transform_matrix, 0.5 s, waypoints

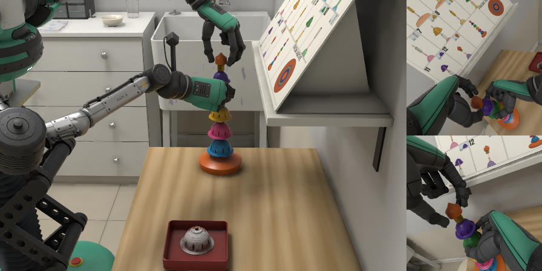R 586 2 212, 22 81 -55, 96 -26 1, 22, tips 16 21 124, 16 71 125, 7 45 62, -10 43 56, -22 42 51. L 589 9 306, 1 0 -100, -91 41 -1, 36, tips 15 -21 124, 23 -72 126, 6 -72 125, -10 -40 66, -22 -40 59. Base. Camera 590 -1102 653, -4 89 -45, 100 4 -1
right matrix: 0.137 0.965 0.224 0.586 0.528 -0.263 0.807 0.002 0.838 0.007 -0.546 0.212; gripper: 0.022; thumb: 0.016 0.021 0.124; index: 0.016 0.071 0.125; middle: 0.007 0.045 0.062; ring: -0.010 0.043 0.056; little: -0.022 0.042 0.051
left matrix: -0.407 -0.913 0.007 0.589 -0.913 0.408 0.001 0.009 -0.004 -0.006 -1.000 0.306; gripper: 0.036; thumb: 0.015 -0.021 0.124; index: 0.023 -0.072 0.126; middle: 0.006 -0.072 0.125; ring: -0.010 -0.040 0.066; little: -0.022 -0.040 0.059
base: 0.000 0.000 0.000

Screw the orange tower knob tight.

right matrix: 0.145 0.965 0.221 0.586 0.533 -0.264 0.804 0.002 0.834 0.001 -0.552 0.206; gripper: 0.007; thumb: 0.014 0.041 0.119; index: 0.018 0.051 0.120; middle: 0.007 0.044 0.063; ring: -0.010 0.042 0.056; little: -0.021 0.042 0.051
left matrix: 0.636 -0.772 0.008 0.590 -0.772 -0.636 0.001 0.008 0.004 -0.007 -1.000 0.305; little: -0.021 -0.040 0.059
